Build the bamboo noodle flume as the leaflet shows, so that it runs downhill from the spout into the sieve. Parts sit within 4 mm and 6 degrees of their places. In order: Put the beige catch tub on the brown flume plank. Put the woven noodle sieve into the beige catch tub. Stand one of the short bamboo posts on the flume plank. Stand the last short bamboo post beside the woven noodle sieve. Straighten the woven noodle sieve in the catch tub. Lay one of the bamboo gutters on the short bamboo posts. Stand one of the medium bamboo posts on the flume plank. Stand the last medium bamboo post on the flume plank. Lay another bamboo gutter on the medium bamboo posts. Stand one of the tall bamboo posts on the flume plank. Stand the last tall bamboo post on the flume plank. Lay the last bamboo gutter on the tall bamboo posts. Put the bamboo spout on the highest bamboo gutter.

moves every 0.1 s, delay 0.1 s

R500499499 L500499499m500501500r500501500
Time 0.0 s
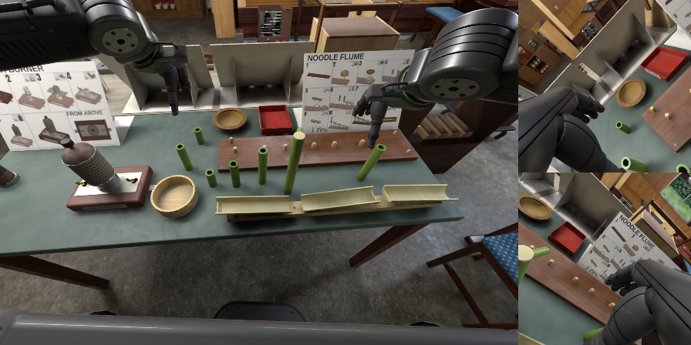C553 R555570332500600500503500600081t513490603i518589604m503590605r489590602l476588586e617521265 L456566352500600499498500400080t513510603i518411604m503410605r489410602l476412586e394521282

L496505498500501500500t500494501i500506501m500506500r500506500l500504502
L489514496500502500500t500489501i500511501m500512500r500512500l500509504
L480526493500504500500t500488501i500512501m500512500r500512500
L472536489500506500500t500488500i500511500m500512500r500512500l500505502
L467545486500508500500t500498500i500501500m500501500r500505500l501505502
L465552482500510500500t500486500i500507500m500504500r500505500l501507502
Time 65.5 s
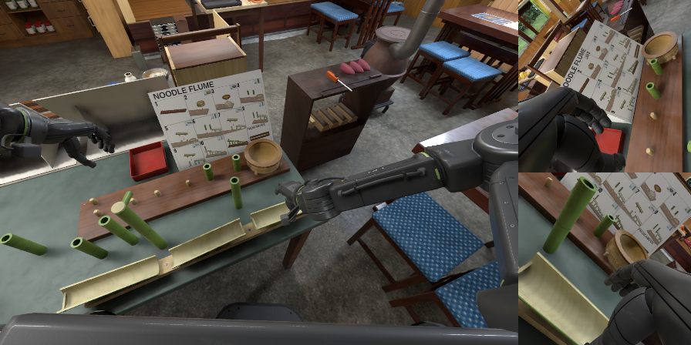C553 R520637322500600500460500592081t513491603i518588604m503589605r489589602l476586587e596556297 L411586325500600500463500407034t512484605i518437605m503438605r489437602l477435592e371551236

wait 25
R501505499t500509501i500492501m500496500r500496500l500496502
R502511499m500495500r500495500
R502519499t500508501i500493501m500495500r500495500l500496502
R502523499t500506500i500494500m500495500r500495500l500495502
R502522499t500506500i500495500m500495500r500495500l500495502
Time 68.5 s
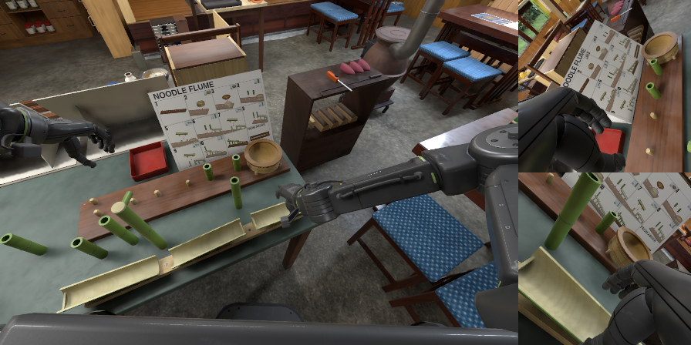C553 R521642323500600500460500592068t513500604i518579605m503583605r490583602l477579590e595560297 L411586325500600500463500407034t512484605i518437605m503438605r489437602l477435592e371551236

R501518499t500505500i500496500m500495500r500495500l500495502
R501512499t500506500i500495500m500495500r500495500l500495501 L501499498
Rt500505500i500495500m500495500r500495500l500496500
Rt500505500i500495500m500495500r500495500l500497500
Rt500504500i500501500m500495500r500495500l500497499
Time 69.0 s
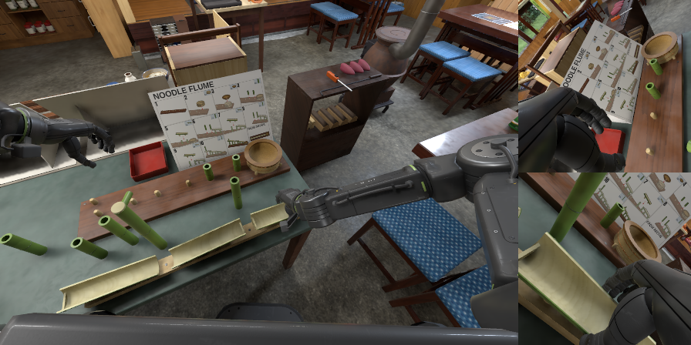C553 R521647323500600500460500592054t513508604i518573605m503575605r490575602l477571592e595563297 L411586325500600500463500407034t512484605i518437605m503438605r489437602l477435592e371551236

Rt500499500i500501500m500495500r500495500l500496500
Rm500495500r500499500l500496500
Rt500506500i500497500m500499500l500501500
Rt501517499i500492500m500499500r500499500
Rt501525496i500488499m500497499r500498500
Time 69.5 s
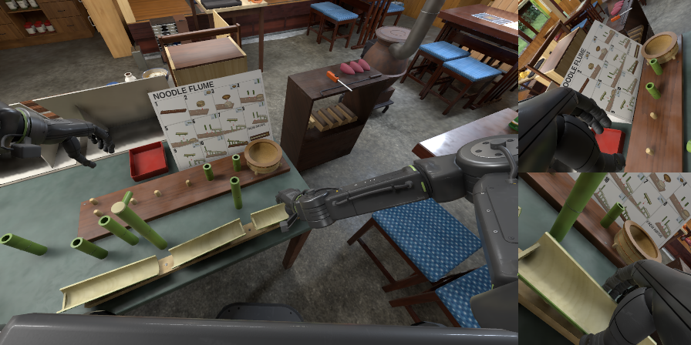C553 R521647322500600500460500592051t513509605i518572605m503573605r490573602l477568592e595563297 L411586325500600500463500407034t512484605i518437605m503438605r489437602l477435592e371551236

Rt501523496i500488499m500494499r500497500
R501498499t501523496i500486499m500492499r500496500l500499500
R501491499m500491499
R501482499e502486501
R500475499i499486499m500492499e503482501
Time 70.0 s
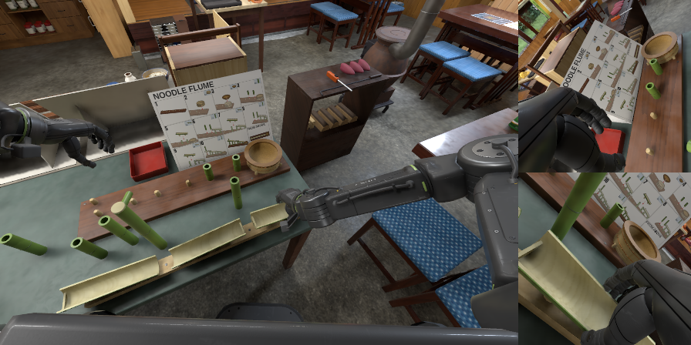C553 R521645322500600500460500592049t513511605i518572605m503572605r489573602l477568592e595562297 L411586325500600500463500407034t512484605i518437605m503438605r489437602l477435592e371551236

R500472499e503479501
R500478499
R501487499
hold
hold
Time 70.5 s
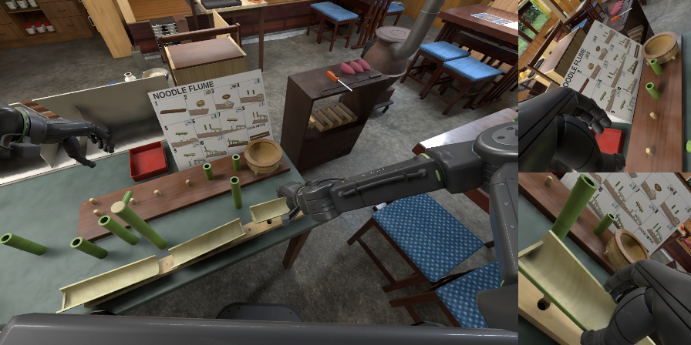C553 R521638322500600500460500592049t513511605i517572605m503572605r489573602l477568592e596556297 L411586325500600500463500407034t512484605i518437605m503438605r489437602l477435592e371551236

hold
Rt499522496 L501498499
R501496499e500496500 L501495499e500499502
R501489499e500490500 L501489499e500493502
R501481499e500482500 L501481499e500485502
R501473499e500475500 L501473499e500478502
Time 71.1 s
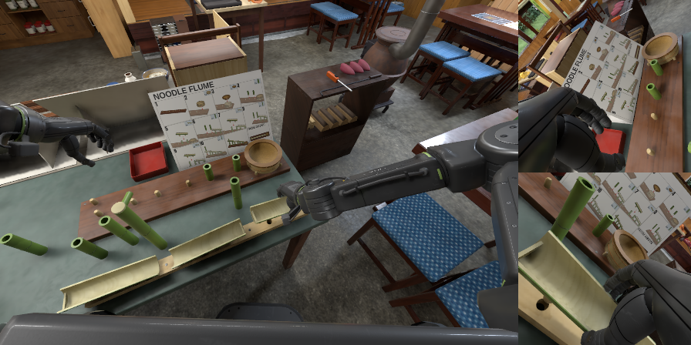C553 R521637322500600500460500592049t513511605i517571605m503572605r489573602l477568592e596556297 L411585325500600500463500407034t512484605i518437605m503438605r489437602l477435592e371552236

R501469499e500472500 L501469499e500474502
R501469499e500472500 L501469498e500473502
R501472499e500474500 L501472498e500474502
R501475499e500475500 L501474499e500476502
R500476499e499476500 L501476499e500477502
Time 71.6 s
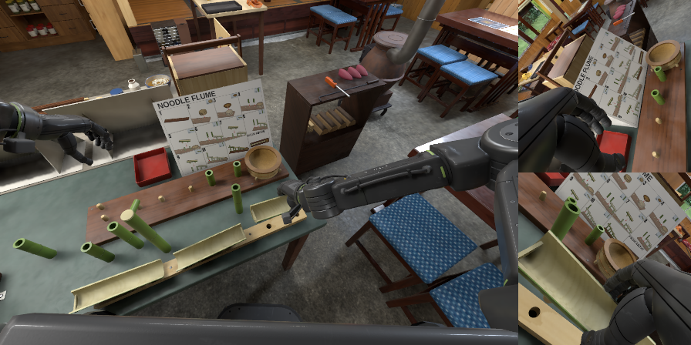C553 R521635323500600500460500592049t513511605i517571605m503572605r489573602l477568592e597555297 L411583325500600500463500407034t512484605i518437605m503438605r489437602l477435592e371551236

R500476499e499476500 L501476499e500476501
R501473499e499473500 L501473499e500473501
R501471498e500471500 L501470499e500470501
R501468498e500469500 L501468498e500468501
R501468499e500469500 L502468498e500468501
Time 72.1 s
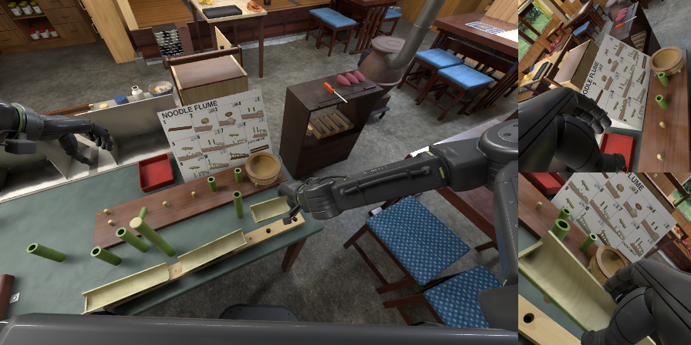C553 R521636322500600500460500592049t513511605i517571605m503572605r489573602l477568592e597555297 L411584325500600500463500407034t512484605i518437605m503438605r489437602l477435592e371552236

R501468499e500469500 L502468498e500468501
R501471499e499471501 L501471499e500469501
R501477499e498475501 L501477499e500471501
R501485499e498483501 L501485499e500480501
hold
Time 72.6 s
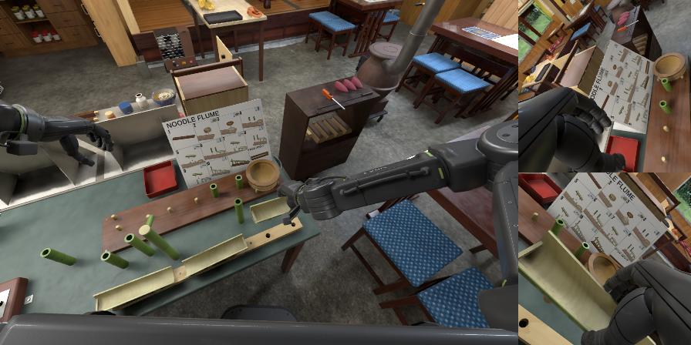C553 R521637322500600500460500592049t513511605i517571605m503572605r489573602l477568592e596556297 L411585325500600500463500407034t512484605i518437605m503438605r489437602l477435592e371552236

hold
hold
hold
B500500502
B500503511
B499506526
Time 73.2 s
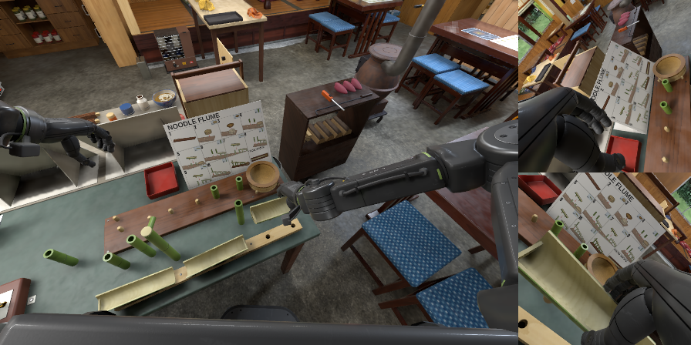C553 R521637322500600500460500592049t513511605i517571605m503572605r489573602l477568592e595556297 L411585325500600500463500407034t512484605i518437605m503438605r489437602l477435592e371552235

B498510541
B497513554
B497516564
R498499498 B496517570
B496517571
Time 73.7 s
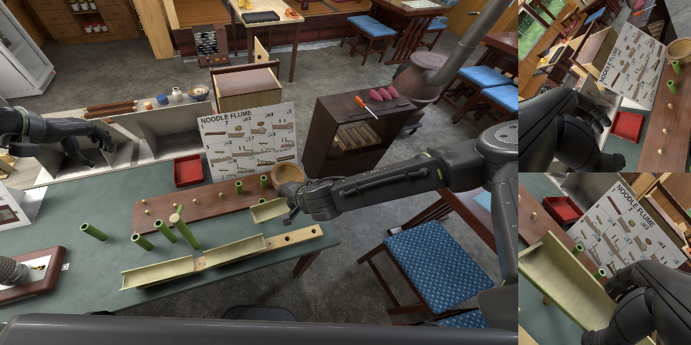C553 R521637322500600500460500592049t513511605i517571605m503572605r489573602l477568592e593556299 L411585325500600500463500407034t512484605i518437605m503438605r489437602l477435592e370552232

B496516568
B497514561
B498512550
B498509537
B499505521
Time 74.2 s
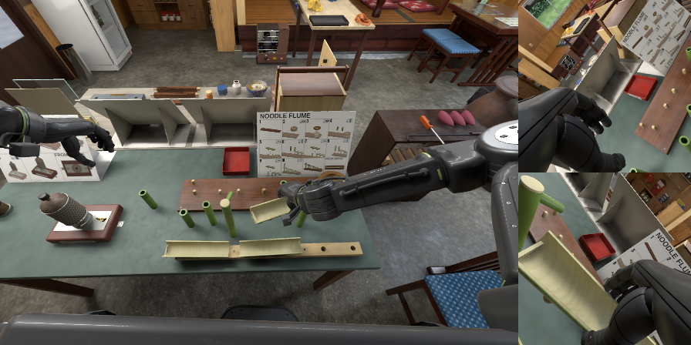C553 R521637322500600500460500592049t513511605i517571605m503572605r489573602l477568592e596556298 L411585325500600500463500407034t512484605i518437605m503438605r489437602l477435592e372552235

hold
hold
hold
hold
hold
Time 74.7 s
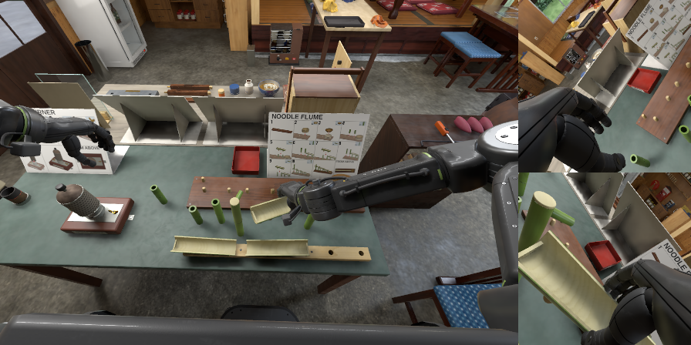C553 R521637322500600500460500592049t513511605i517571605m503572605r489573602l477568592e596556297 L411585325500600500463500407034t512484605i518437605m503438605r489437602l477435592e371552236

R505503507500502500500t499522496r501496500
R512508517500504500500
R521513530500508500500
R526517539500510500500e501504499
R531520547500513500500e497507501
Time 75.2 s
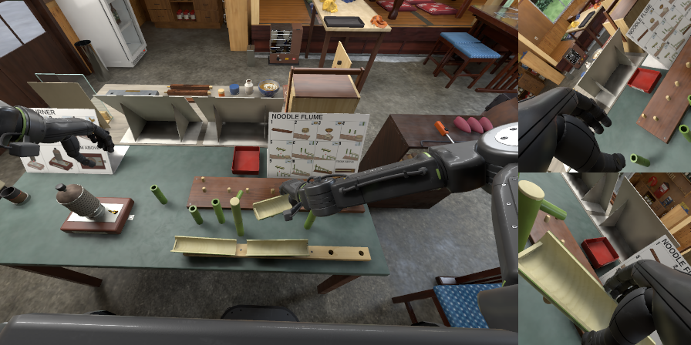C553 R525640328500600500464500593049t512511605i517571605m503572605r490573602l477568592e597557296 L411585325500600500463500407034t512484605i518437605m503438605r489437602l477435592e372552236

R533523551500516500500e494509503
R534523554500517500500e492512504
R535524555501518500500e488513506
R535523554501517500500
R534522552501516500500
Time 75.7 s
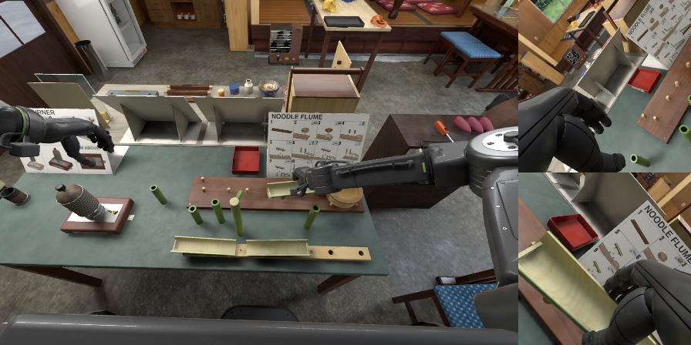C553 R537650349500600499485501599049t512511605i517571605m503572605r490573602l477568592e594561298 L411585325500600500463500407034t512484605i518437605m503438605r489437602l477435592e371552236

R531520546501513500500
R525516539501510500500
R517510525501507500500
hold
R504501504
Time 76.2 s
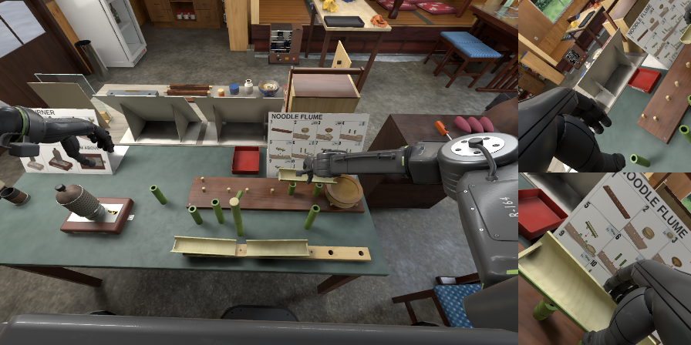C553 R547657365500600499500501600049t512511605i517571605m503572605r490573602l477568592e589566299 L411585325500600500463500407034t512484605i518437605m503438605r489437602l477435592e371552236

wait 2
Rt501523496i500487499r500496500
hold
R502500499500500499500
R503500499500501499500
R503501499e500505499
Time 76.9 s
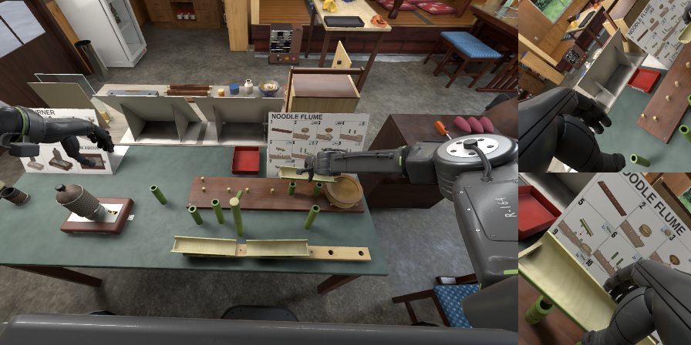C553 R548657366500600499501501600049t512511605i517571605m503572605r489573602l477568592e589566300 L411585325500600500463500407034t512484605i518437605m503438605r489437602l477435592e371552236

R502503499500501499500e500508498
R502505499
R501506499
R501507498
R500507498
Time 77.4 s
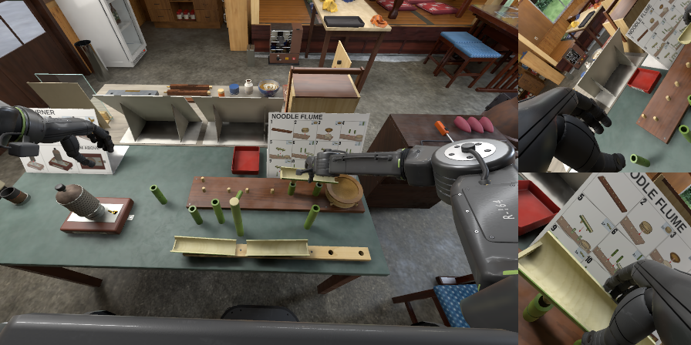C553 R548659366502600499502501600049t512511605i517571605m503572605r489573602l477568592e588569299 L411585325500600500463500407034t512484605i518437605m503438605r489437602l477435592e371552236

R500507499
R501507499
R501507499
R501507499
R501507499
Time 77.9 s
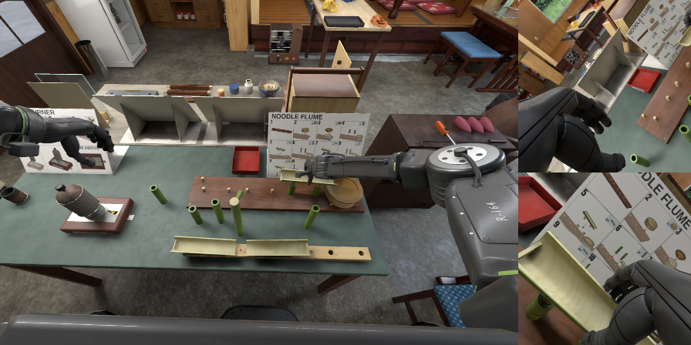C553 R548662366502600499502501600049t512511605i517571605m503572605r489573602l477568592e587571299 L411585325500600500463500407034t512484605i518437605m503438605r489437602l477435592e371552236

R501507499
R501507498
hold
hold
R501499499
